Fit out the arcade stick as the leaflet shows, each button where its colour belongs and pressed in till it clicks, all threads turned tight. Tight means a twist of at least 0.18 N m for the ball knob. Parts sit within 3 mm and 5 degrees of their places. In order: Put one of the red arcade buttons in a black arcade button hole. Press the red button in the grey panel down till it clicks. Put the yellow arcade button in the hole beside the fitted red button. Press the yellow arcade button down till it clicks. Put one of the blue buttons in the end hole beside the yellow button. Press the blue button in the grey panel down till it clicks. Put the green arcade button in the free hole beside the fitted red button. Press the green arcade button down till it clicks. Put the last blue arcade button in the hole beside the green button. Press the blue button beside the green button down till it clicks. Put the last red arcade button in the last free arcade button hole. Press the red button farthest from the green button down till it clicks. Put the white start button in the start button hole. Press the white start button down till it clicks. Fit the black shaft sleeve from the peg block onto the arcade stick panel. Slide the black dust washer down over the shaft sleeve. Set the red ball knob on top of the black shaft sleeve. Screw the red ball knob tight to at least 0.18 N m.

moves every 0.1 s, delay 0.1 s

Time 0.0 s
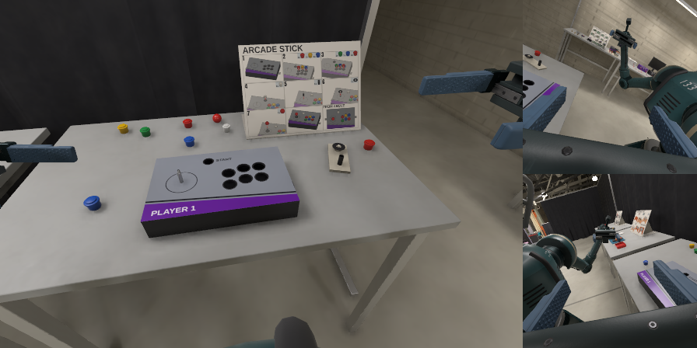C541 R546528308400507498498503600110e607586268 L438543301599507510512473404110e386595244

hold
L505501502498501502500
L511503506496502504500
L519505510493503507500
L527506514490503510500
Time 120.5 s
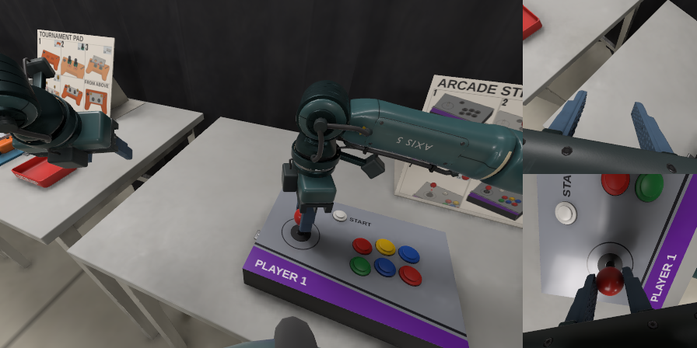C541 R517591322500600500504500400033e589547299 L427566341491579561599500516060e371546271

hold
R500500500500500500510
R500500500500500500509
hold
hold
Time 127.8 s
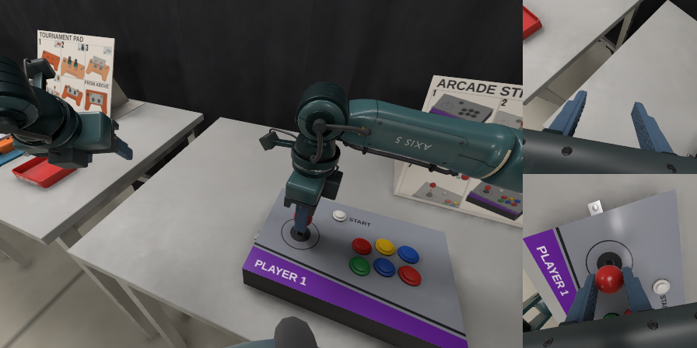C541 R517592322501600499556500583033e588546300 L427566341491579561599500516060e371546271

R496500502500521501500
R496500502501519501500
R496500502501518502500
R496500502501519502500
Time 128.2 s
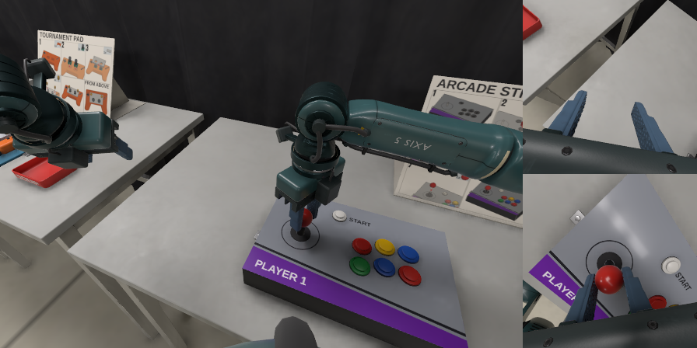C541 R517592322501600499579500561033e588546300 L427566341491579561599500516060e371546271

R496500502500531501500e498498501
R496500502500545501500e498498501
R497500503501552501500
R497500503501553501500
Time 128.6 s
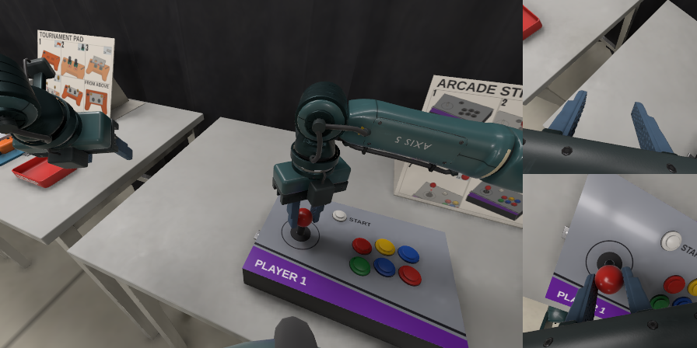C541 R517592322501600499599499512033e588546300 L427566341491579561599500516060e371546271

R498500503500554501500
R498500503500554501500
R498500503501554500500
R499501502501554500500
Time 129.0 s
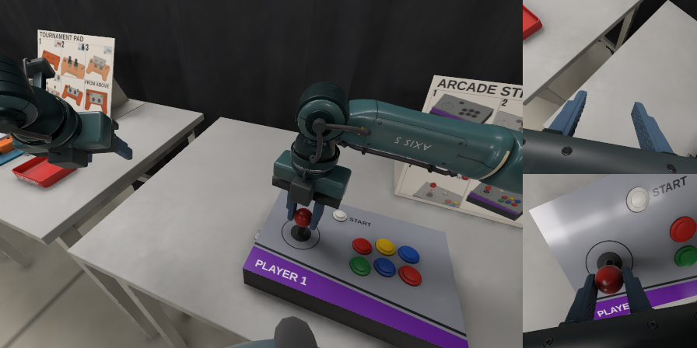C541 R517592322500600499577499437033e588547300 L427566341491579561599500516060e371546271

R499501502500555501500
R499501502500553501500
R500501501500536500500
R500501501500514500500
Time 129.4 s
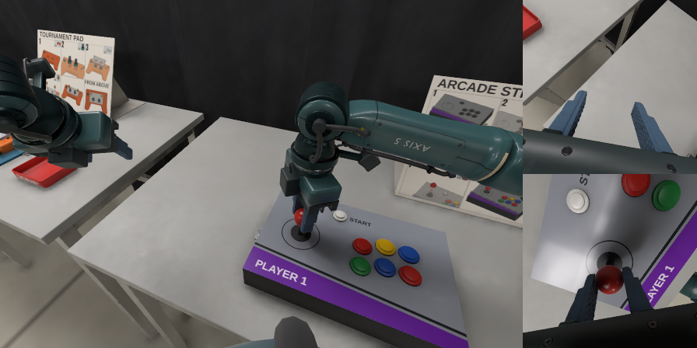C541 R517592322500600500511500401033e588548300 L427566341491579561599500516060e371546271

hold
hold
R500501501500500500510
R500500501500500500509
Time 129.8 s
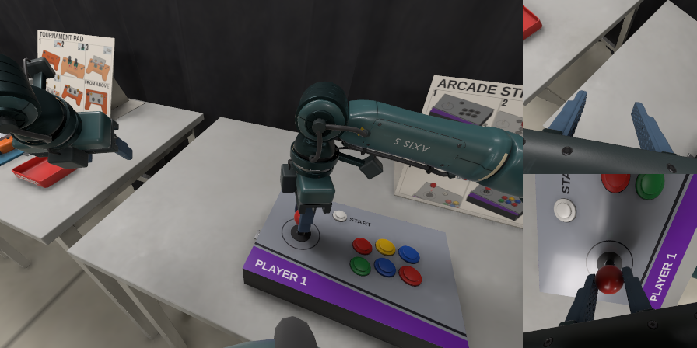C541 R517592322500600499505499400034e588548300 L427566341491579561599500516060e371546271

R500500500
hold
R500500500500492500500
R500500500501471500500
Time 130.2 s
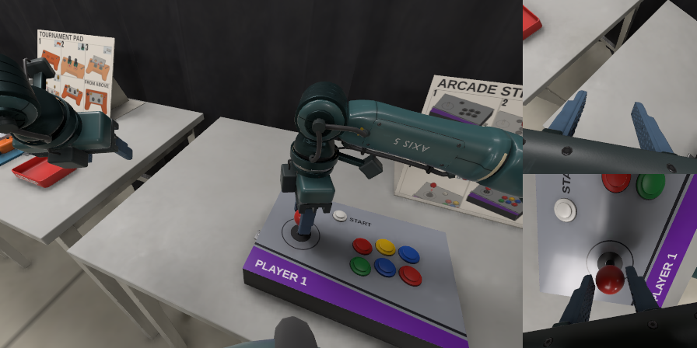C541 R517592322500600499510499401042e588548300 L427566341491579561599500516060e371546271

R500500500501454500500
R500500500500448500500
R500500500500446500500
R500500500501447500500
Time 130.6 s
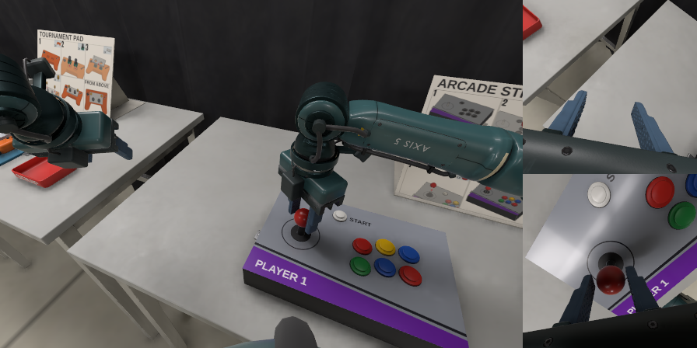C541 R517592322500600499568500427042e588547300 L427566341491579561599500516060e371546271

R500500500501446500500
R500500500501447500500
R500500500500447500500
R500500500500447500500
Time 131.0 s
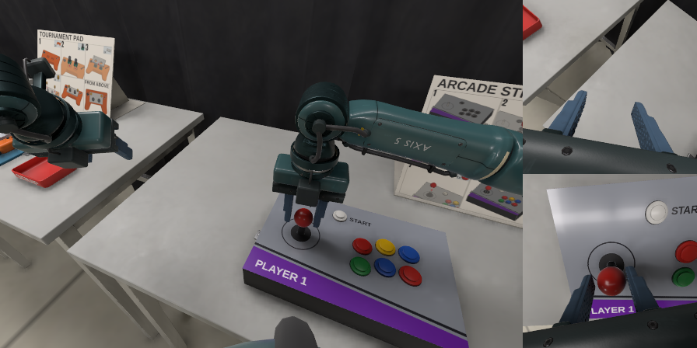C541 R517592322500600500600500500042e588547300 L427566341491579561599500516060e371546271

R500500500501447500500
R500500500501447500500
R501500500500446500500
R500500500500446500500
